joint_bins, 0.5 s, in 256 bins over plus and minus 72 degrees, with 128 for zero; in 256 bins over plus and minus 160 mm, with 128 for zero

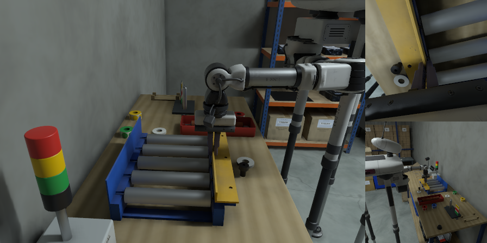R joints -89 98 90 93 82 89 92, 645 363 102, 0 0 -100, 99 -12 -1, 5. Torso joints 647. Base. Camera 773 1018 500, -5 -91 -42, -100 5 1

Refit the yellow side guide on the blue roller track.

128 126 131 128 130 126 128 0 128 128 128 128
